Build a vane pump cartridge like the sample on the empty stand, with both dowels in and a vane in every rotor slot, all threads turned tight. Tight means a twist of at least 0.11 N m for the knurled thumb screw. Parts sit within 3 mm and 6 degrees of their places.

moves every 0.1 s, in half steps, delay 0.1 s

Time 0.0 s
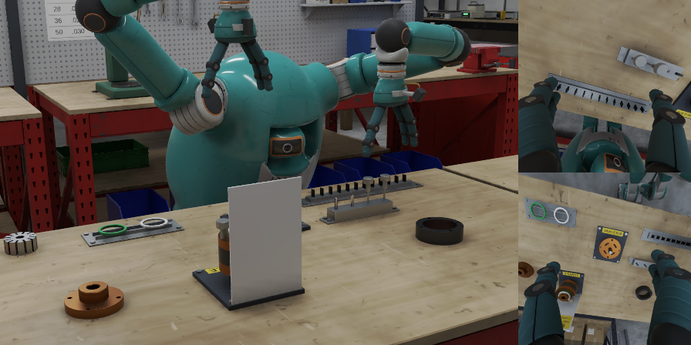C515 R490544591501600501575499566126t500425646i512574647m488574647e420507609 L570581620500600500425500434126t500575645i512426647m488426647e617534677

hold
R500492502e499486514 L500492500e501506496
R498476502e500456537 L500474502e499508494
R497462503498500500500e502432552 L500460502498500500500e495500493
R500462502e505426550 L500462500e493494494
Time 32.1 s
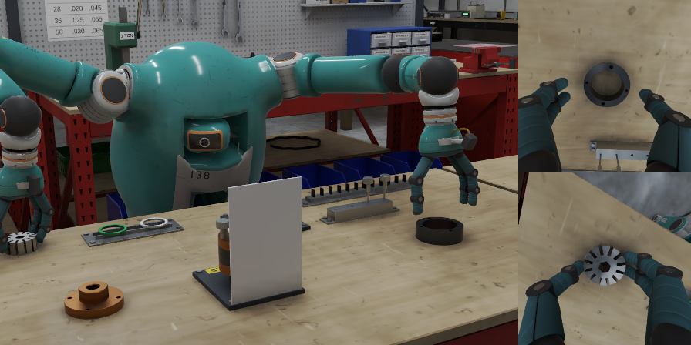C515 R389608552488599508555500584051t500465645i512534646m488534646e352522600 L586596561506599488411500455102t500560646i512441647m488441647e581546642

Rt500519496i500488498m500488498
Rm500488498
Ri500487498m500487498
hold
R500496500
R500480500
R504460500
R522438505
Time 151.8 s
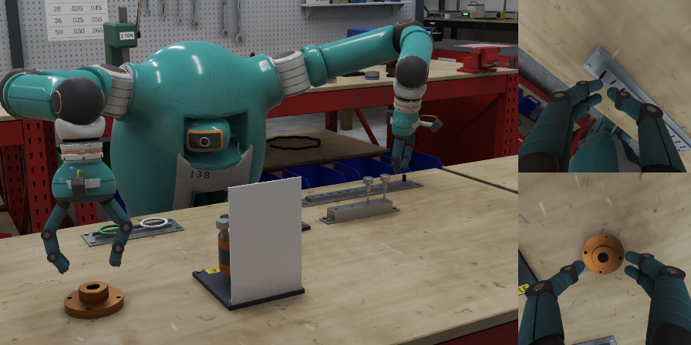C515 R437594492503599486402500480058t500462645i512537646m488537646e395543563 L583600648495596527465524409006t500512645i512489647m488489646e596530705

hold
L500500498
hold
hold
hold
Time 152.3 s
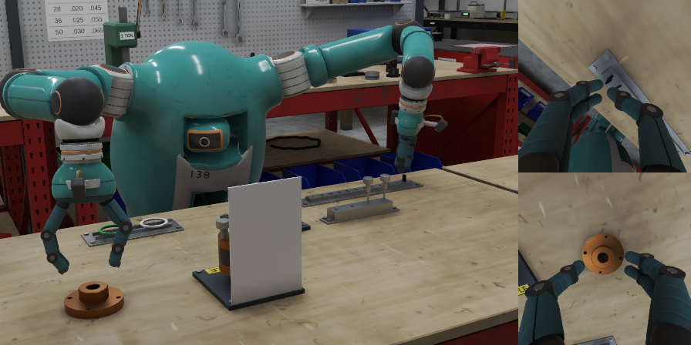C515 R437594492503599486402500480058t500462645i512537646m488537646e395543563 L584600649494596527468524408006t500512645i512489647m488489646e596530706

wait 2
L500512498
L500526498
L500528500
L500522500
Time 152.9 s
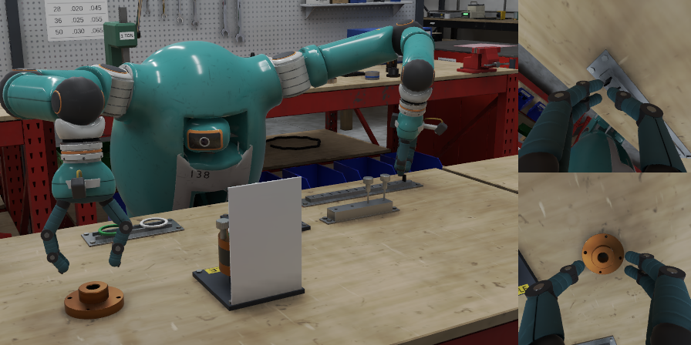C515 R437594492503599486402500480058t500462645i512537646m488537646e395543563 L584604648494596527468524408006t500512645i512489647m488489646e597531705

hold
hold
Lt500496500i500505500m500504500
Lm500505500
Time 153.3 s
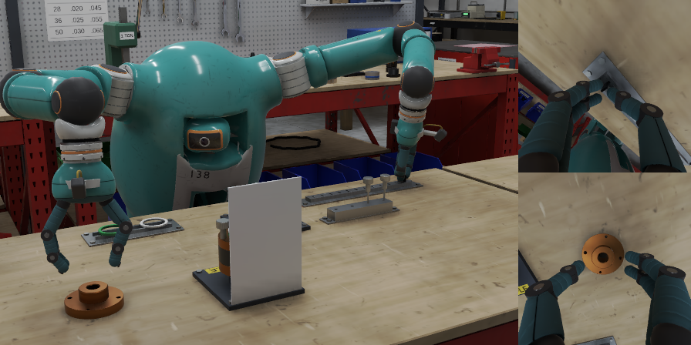C515 R437594492503599486402500480058t500462645i512537646m488537646e395543563 L584605648494596527468524408004t500511645i512490647m488490647e597532705

Lt500495500i500506500m500505500
Lt500499500i500501500m500501500
Lt500495498i500505498m500503498
Lt500491496i500508496m500507497
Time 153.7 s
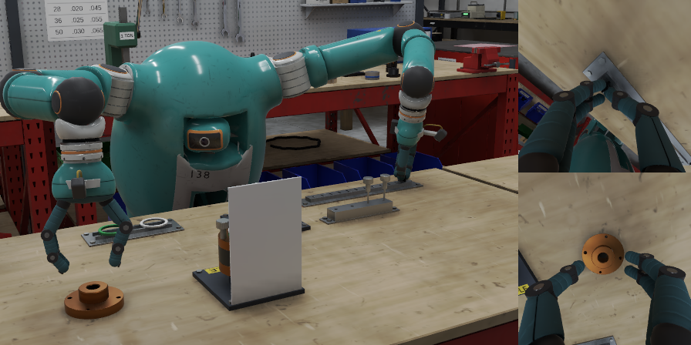C515 R437594492503599486402500480058t500462645i512537646m488537646e395543563 L584605648494596527468524408000t500507645i512494647m488494646e597532705

Lt500489494i500510495m500508496
hold
Lt500490495i500511495m500506497
Lt500491496
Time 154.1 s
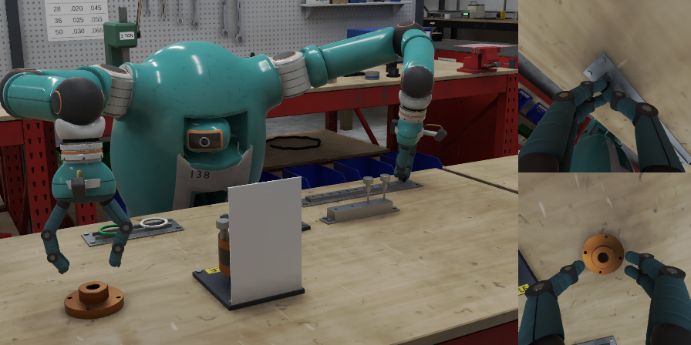C515 R437594492503599486402500480058t500462645i512537646m488537646e395543563 L584606648494596527468524408000t500505644i512495646m488497644e597532705

hold
L500498500500502500500
L500478498
L494456494500508500500
L471442475500536498500
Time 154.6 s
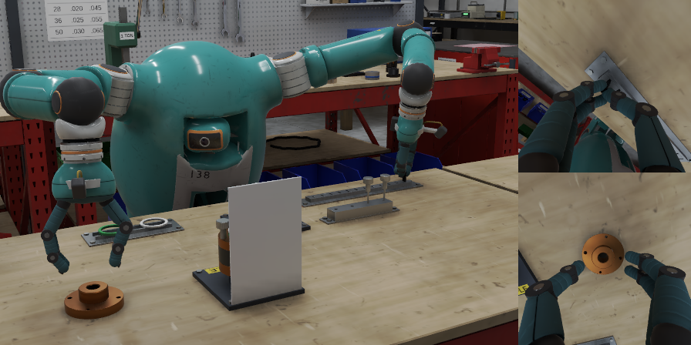C515 R437594492503599486402500480058t500462645i512537646m488537646e395543563 L584601648495596527465523409000t500505644i512495646m488498644e596531705

L447440453502566498500
L430450440502584498500e498480412
L424462436502592498500e491476404
L424470436502594498500
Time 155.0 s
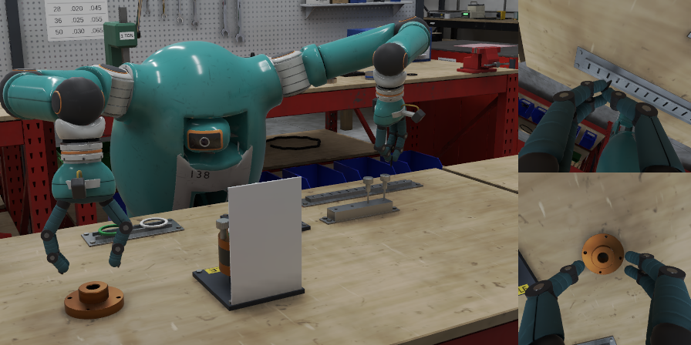C515 R437595492503599486402500480058t500462645i512537646m488537646e395543562 L570590636512596526422525443000t500505644i512495646m488498644e596527689

L424476438500594498500
L424480438500594500500
L426482438500594500500e472484421
L426484438498594498500e470484429
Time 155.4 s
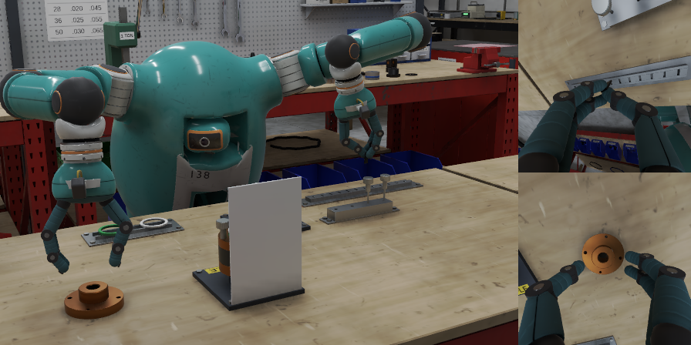C515 R437594492503599486402500480058t500462645i512537646m488537646e395543563 L555585623527595512404527508000t500505644i512495646m488498644e591524669

L426486438498594498500e470490435
L426490438498594500500e470494443
L428490438498594500500
L428490438498596500500
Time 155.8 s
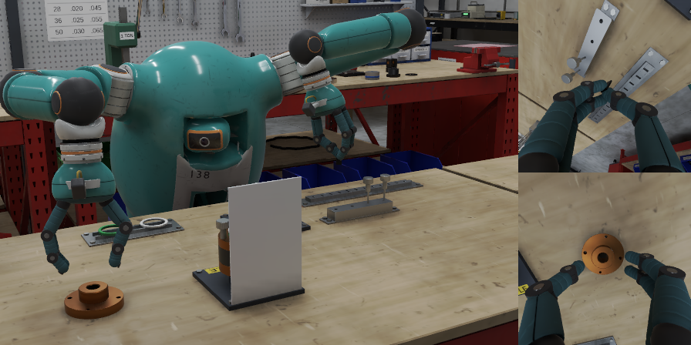C515 R437595492503599486402500480058t500462645i512537646m488537646e395543562 L539583609529595489432528568000t500505644i512495646m488498644e584522656

L428492438498596502500
L430494440498594502500e483510468
L430496438496596502500e483508472
L430498436496594502500
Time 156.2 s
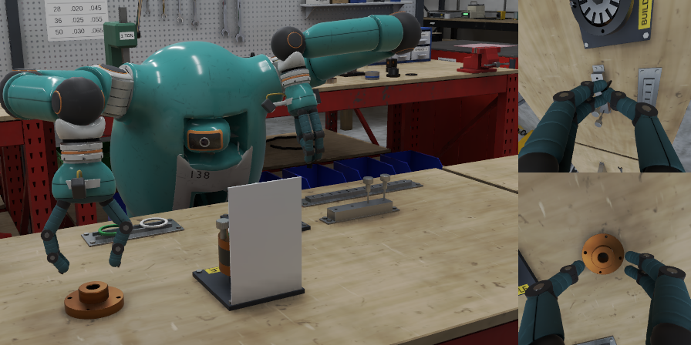C515 R437594492503599486402500480058t500462645i512537646m488537646e395543562 L523581595514595472492529595000t500505644i512495646m488498644e580524649

L432500436498594502500
L432504436498594502500
L436508440498590502500
L451520455498570502500
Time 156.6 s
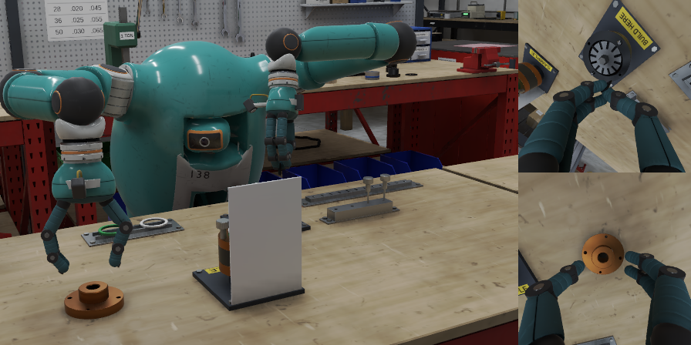C515 R437594492503599486402500480058t500462645i512537646m488537646e395543563 L508582582492595469554530579000t500505644i512495646m488498644e576530640

L469528471498544502500
L488522486498520500500
L496508498498506500500
hold
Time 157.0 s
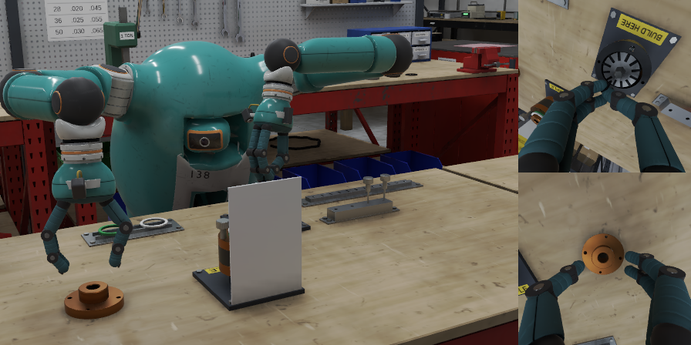C515 R437594492503599486402500480058t500462645i512537646m488537646e395543563 L503586578485594470568531566000t500505644i512495646m488498644e574535637

hold
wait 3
L500502498
L496506496498496500500
L496508496498494500500
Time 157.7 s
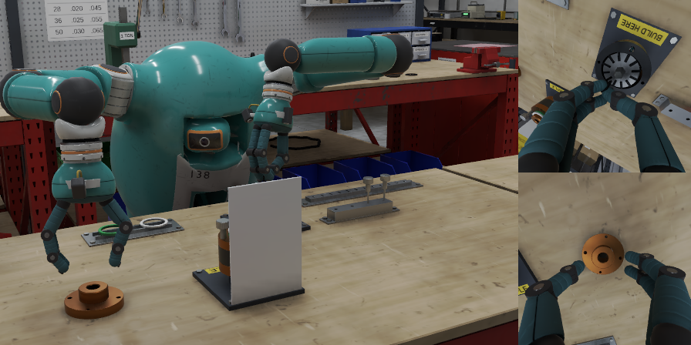C515 R437594492503599486402500480058t500462645i512537646m488537646e395543563 L503586578485594470568532566000t500505644i512495646m488498644e574535637

L498510500
L500510500
L500508500
L500506500
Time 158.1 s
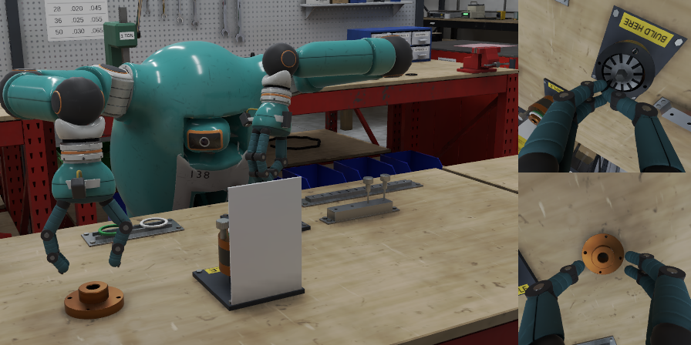C515 R437594492503599486402500480058t500462645i512537646m488537646e395543563 L503588577486594469566532567000t500505644i512495646m488498644e574536637

L498508500
L498508500
L500510500
L500508500
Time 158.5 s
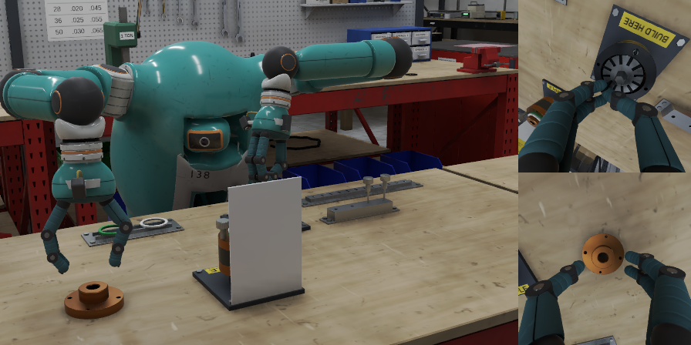C515 R437594492503599486402500480058t500462645i512537646m488537646e395543563 L503590577486594469566532567000t500505644i512495646m488498644e574537637

hold
hold
Lt500494497i500508496m500504498
Lt500498499i500503499m500501500
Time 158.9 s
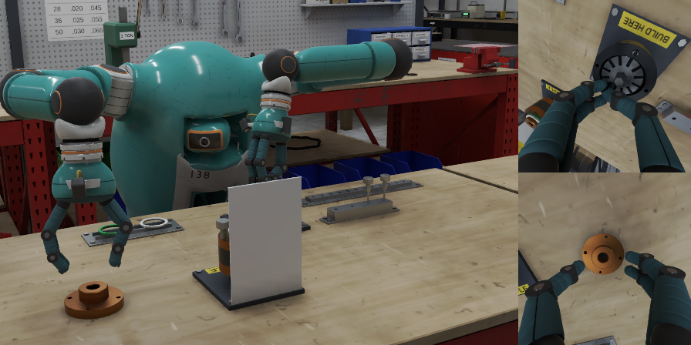C515 R437594492503599486402500480058t500462645i512537646m488537646e395543563 L503590577486594469566532567000t500505644i512495646m488497644e574537636

Lt500501500i500499500m500499500
Lt500502500i500498500m500498500
Lt500503500i500497500m500497500
hold
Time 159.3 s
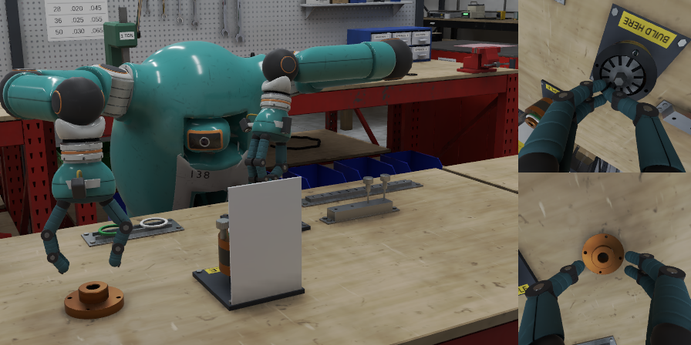C515 R437594492503599486402500480058t500462645i512537646m488537646e395543563 L503590577486594469566532567000t500507644i512493647m488496645e574537636

Lt500502500i500498500
hold
Li500498500m500498501
L500490500t500502501m500497501
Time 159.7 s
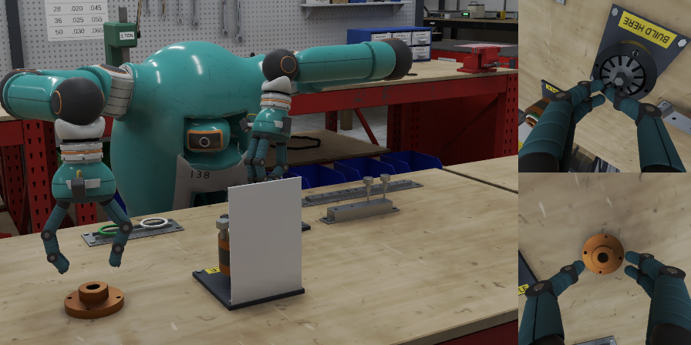C515 R437594492503599486402500480058t500462645i512537646m488537646e395543563 L503590577486594469566532567000t500509644i512491647m488494645e574537636

L500478500502498500500t500505501i500495500m500493501
L500474500510488498500t500514501i500487500m500485501e484472492
L500476498518478496500t500515500i500486500m500484501
L498478496522472495500
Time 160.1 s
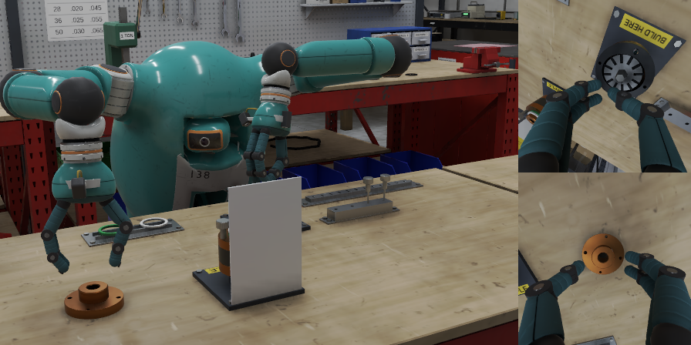C515 R437594492503599486402500480058t500462645i512537646m488537646e395543563 L503586577488595473563528573018t500519646i512483647m488484646e571533635

L498480498524470495500t500505500
L498478498524470495500
L500478498522470495500
L500478498522470495500
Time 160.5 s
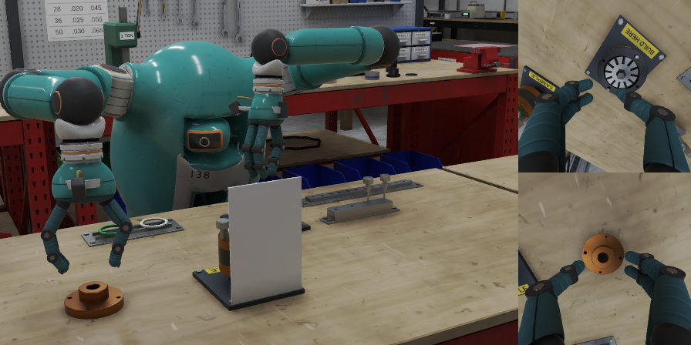C515 R437594492503599486402500480058t500462645i512537646m488537646e395543563 L503582577496599488545512588034t500526645i512475647m488475647e563529630

L500480498522472495500
L498488498514482496500
hold
hold
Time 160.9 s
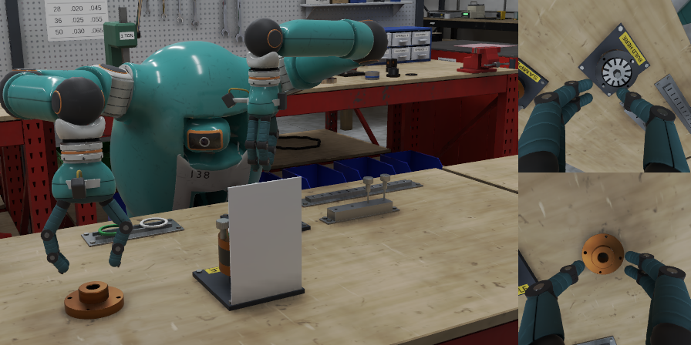C515 R437594492503599486402500480058t500462645i512537646m488537646e395543563 L503578577500600500531500595034t500526645i512475647m488475647e558527627

hold
hold
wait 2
L498500496504498500500t500508500i500492500m500492500
L494500492510494498500t500517500i500483500m500483500
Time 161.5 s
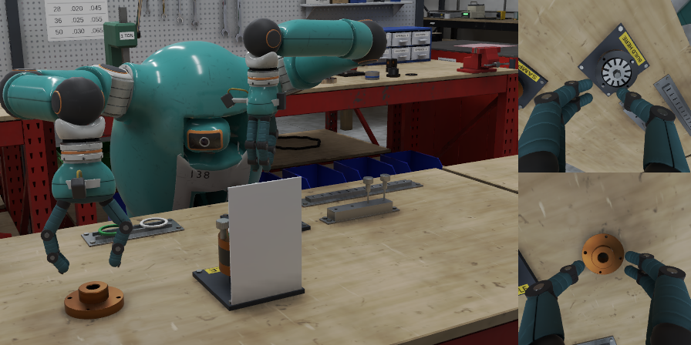C515 R437594492503599486402500480058t500462645i512537646m488537646e395543563 L503578577500600500531500595035t500526645i512475647m488475647e557527627

L488504488518490496500t500516500i500484500m500484500
L484506484522486493500
L479510479528484493500
L477516477532482493500
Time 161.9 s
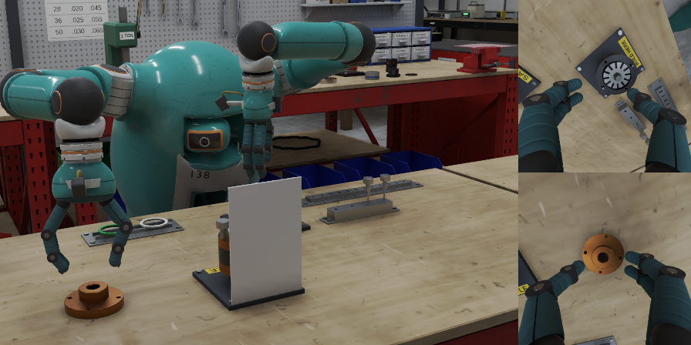C515 R437594492503599486402500480058t500462645i512537646m488537646e395543563 L500579575503599514522485596067t500543646i512459647m488458647e545529621

L477526477532480493500i500499500
L479534479530482495500
L484540484524486497500
L490542490514490498500
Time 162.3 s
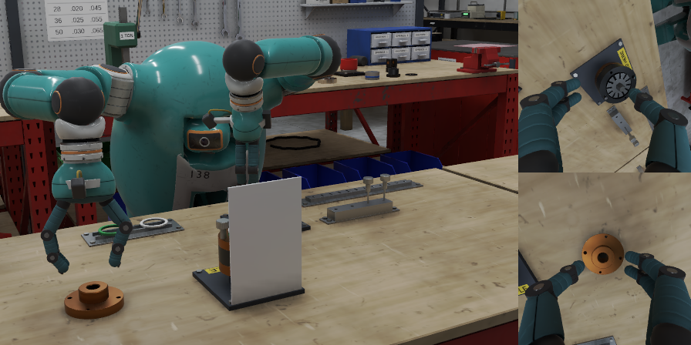C515 R437594492503599486402500480058t500462645i512537646m488537646e395543563 L495585570503593538509462592069t500544646i512458647m488458647e525537615

L496536494506494498500
L500530498502498500500
L502524500
L502520500
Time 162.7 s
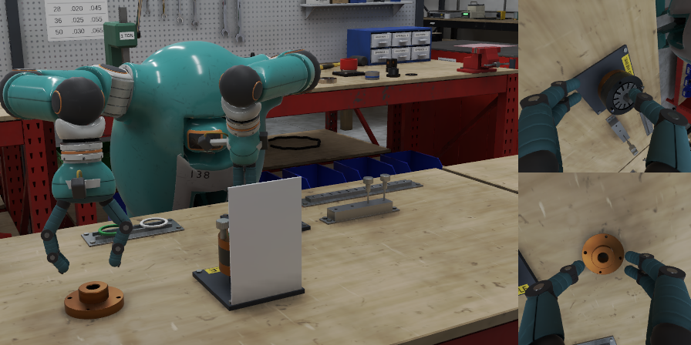C515 R437594492503599486402500480058t500462645i512537646m488537646e395543563 L494592570502591542505457590069t500544646i512458647m488458647e522542614

L500512498
hold
hold
hold
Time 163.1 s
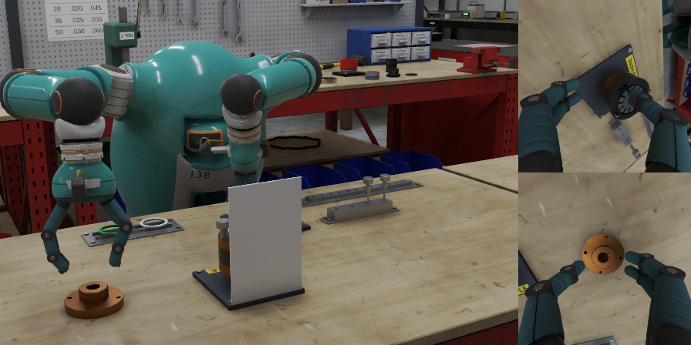C515 R437594492503599486402500480058t500462645i512537646m488537646e395543563 L494595569502591542505458591069t500544646i512458647m488458647e522543614

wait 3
L500502500
L498506500
L498510502
L500510502
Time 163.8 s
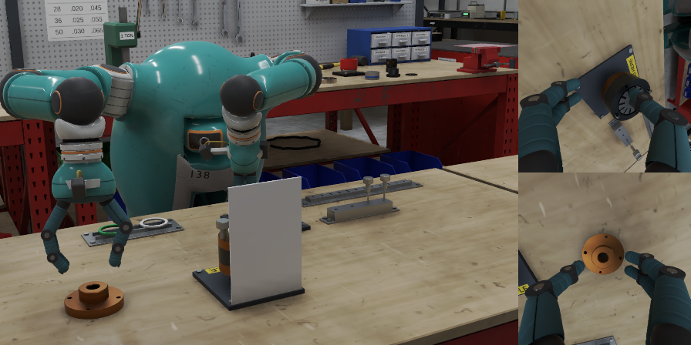C515 R437594492503599486402500480058t500462645i512537646m488537646e395543563 L494596570502591542505458591069t500544646i512458647m488458647e522543614

L502508500
L500506500
L498506500
L500506500
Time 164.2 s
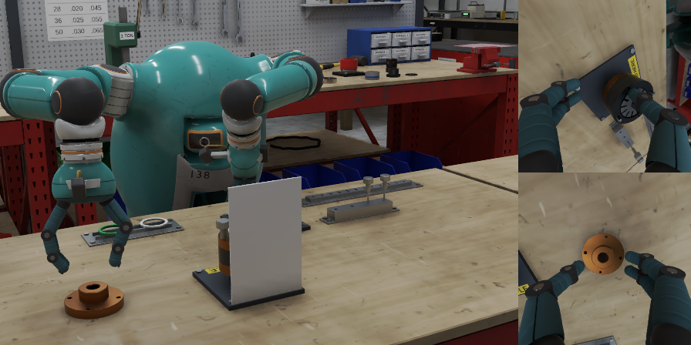C515 R437594492503599486402500480058t500462645i512537646m488537646e395543563 L494597570502591542505458591069t500544645i512458647m488458647e523544614

L500506498
L500498500
hold
hold
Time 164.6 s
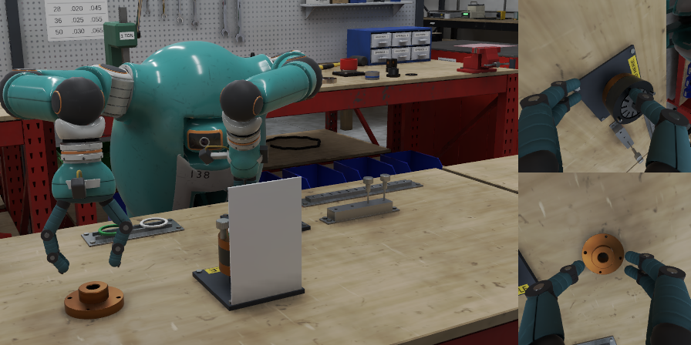C515 R437594492503599486402500480058t500462645i512537646m488537646e395543563 L494597570502591542505458590070t500544645i512458647m488458647e523544614

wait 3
Lt500499500
L500502500
L502502500
L502504500
L502504500
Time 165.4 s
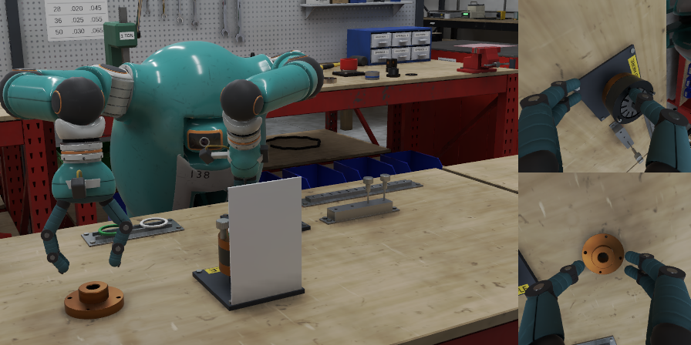C515 R437594492503599486402500480058t500462645i512537646m488537646e395543563 L494597570502591542505458590070t500544645i512458647m488458647e523544614

L502502500
hold
L504502500
hold
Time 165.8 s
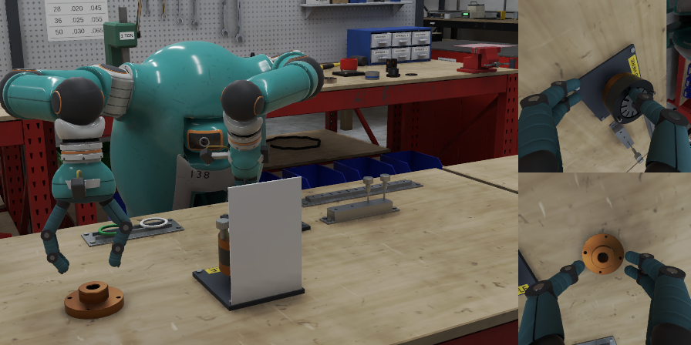C515 R437594492503599486402500480058t500462645i512537646m488537646e395543563 L495597570502591542505458590070t500544645i512458647m488458647e523544614

hold
L502502500
L504502500
hold
L504502502
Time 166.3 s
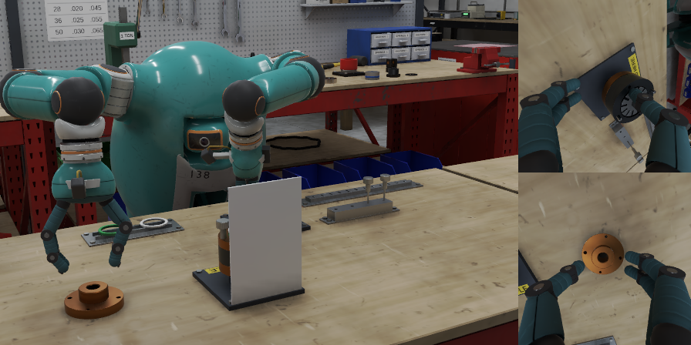C515 R437594492503599486402500480058t500462645i512537646m488537646e395543563 L495597570502591542505458590070t500544645i512458647m488458647e524544614

hold
hold
Lt500498501
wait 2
L500498498t500499500
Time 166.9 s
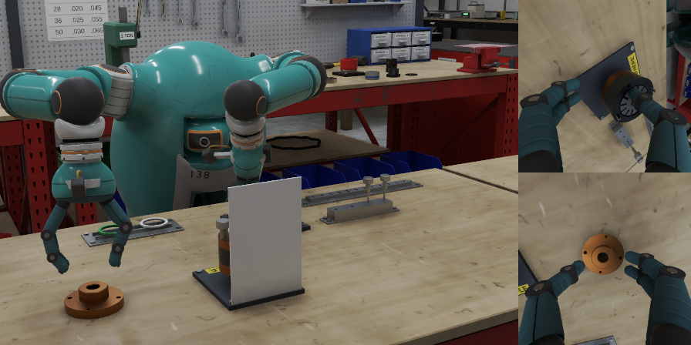C515 R437594492503599486402500480058t500462645i512537646m488537646e395543563 L496597570502591542505457590069t500544646i512458647m488458647e525544614

L500494498
L500488500
L500480500494500500500
L496474498478500501500t500501500
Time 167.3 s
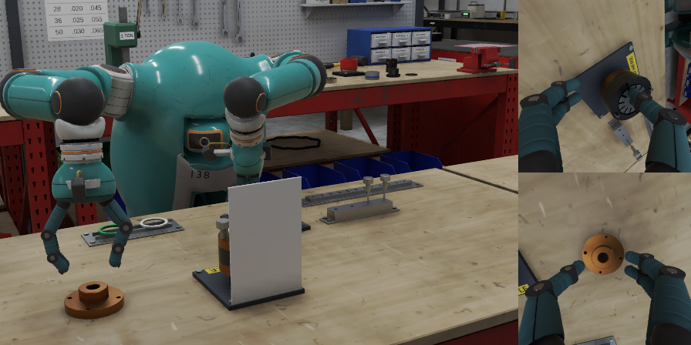C515 R437594492503599486402500480058t500462645i512537646m488537646e395543562 L496595570502591541505459591069t500543646i512458647m488458647e526542614

L492470498464500501500
L490468500458500503500
L488470500456500503500
L488472498456500503500
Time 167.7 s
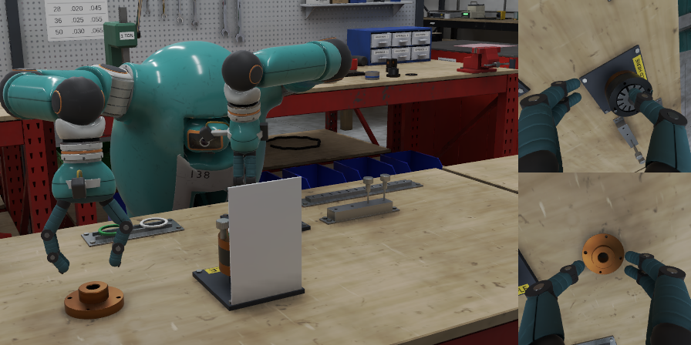C515 R437594492503599486402500480058t500462645i512537646m488537646e395543563 L494588569501599512505487599069t500544646i512458647m488458647e542533619

L492482500472500503500
hold
hold
L500500498500500500500
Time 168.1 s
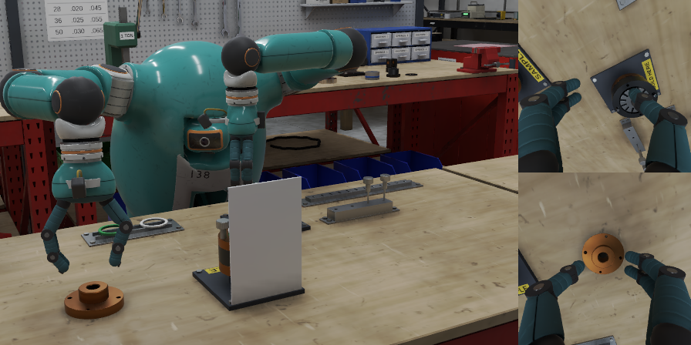C515 R437594492503599486402500480058t500462645i512537646m488537646e395543563 L493586569500600500505500600069t500544646i512458647m488458647e546530621

L500500500
hold
hold
hold
R504514502 L512500506500482500500t500493500i500507500m500507500
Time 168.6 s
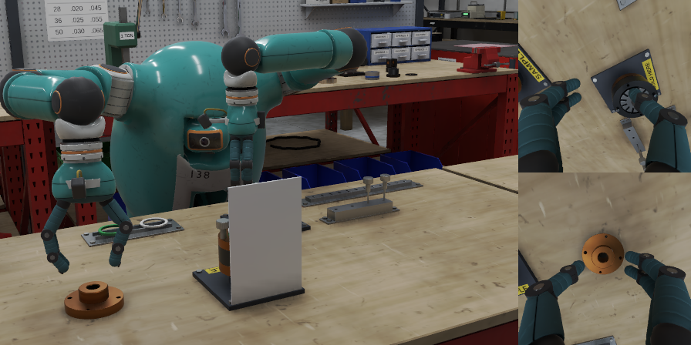C515 R437594492503599486402500480058t500462645i512537646m488537646e395543563 L493586569500600500505500600069t500544646i512458647m488458647e546530621

R508530504 L526498511500460500500t500488500i500512500m500512500
R506544504 L540494517500436500500t500488500i500512500m500512500
R502546502t500504500i500496500m500496500 L549492521500418500500t500488500i500512500m500512500
R500538500t500505500i500495500m500495500 L555492522500410500500t500498500i500501500m500501500e545480529
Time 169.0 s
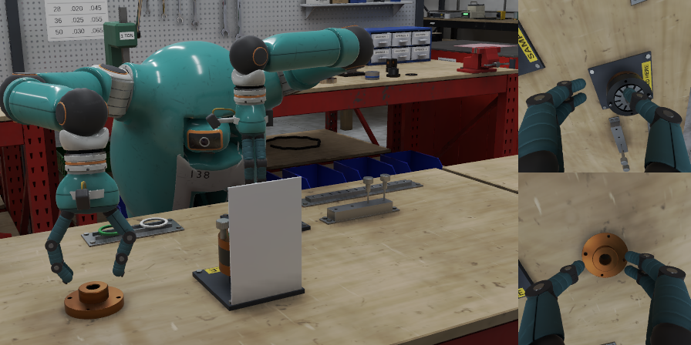C515 R438601492503599486402500480057t500462645i512537646m488537646e395546562 L499585571500600499471501596047t500533646i512469647m488469647e554528625

R502524500t500505500i500495500 L555494524500408500500t500491498i500506499m500507499e545476533
R500510500t500505500i500495500m500495500 L555494524500410500500t500495500i500504500m500504500e543480535
Rt500505500i500495500m500495500 L555494524502410500500t500495500i500505500m500505500e541484535
Rt500505500i500495500m500495500 L555496524502410500500t500499500i500501500m500501500e539482537
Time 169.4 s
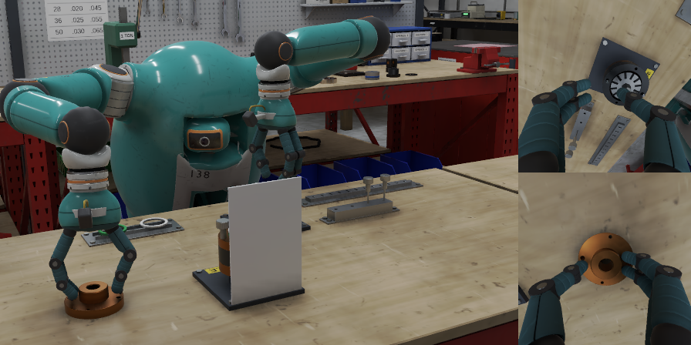C515 R438605492503599486402500480045t500468646i512531646m488531646e395547562 L511584577500600499417501556033t500525645i512475647m488475647e563524632

Rt500505500i500495500m500495500 L555496524500408500500t500489497i500508498m500509498e537482537
Rt500505500i500495500 L555494524500408500500t500499500i500502500m500502500e537482541
Rt500500499i500501500m500496500 L557494522500408500500t500495499i500504499m500504499e533480541
Rt500505498i500496499 L555496522500410500500t500504501i500499501m500498501
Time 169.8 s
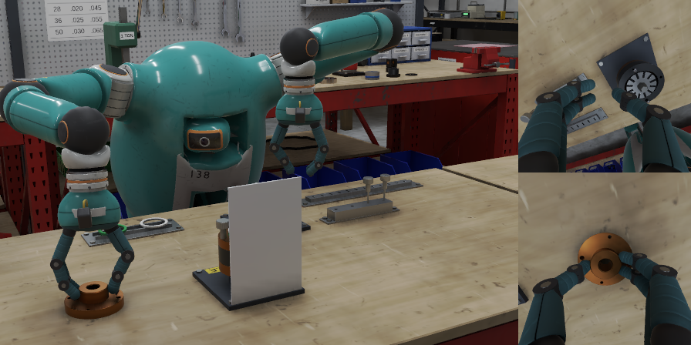C515 R438605492503599486402500480038t500472646i512528647m488527646e394547562 L523583582500600500400500492023t500520645i512479646m488480646e571520641

Rt500515495i500489497m500490497 L555494522500408500500
Rt500524492i500481495m500483495 L555500524502408500500t500504501
Rt500526490i500479493m500481494 L555498524500408500500
R500500500m500481494 L555498524500410498500e523486541
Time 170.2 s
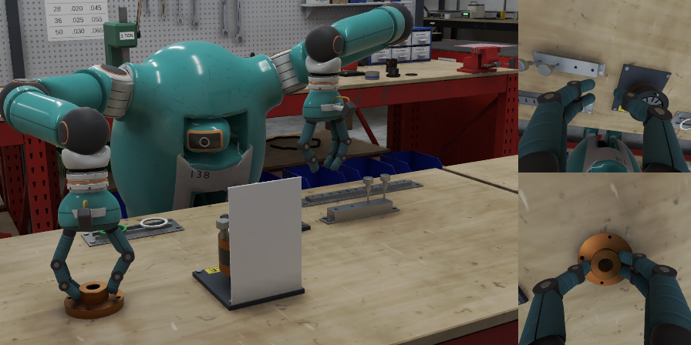C515 R438606492503599486402500480035t500474645i512527646m488526646e395547562 L534582587500600500428500431027t500522645i512478647m488479647e578518650

L555498524500410498500e521486541
L555500524500408500500e521490541
L555502524500410500500e519490541
L555504524502410500500
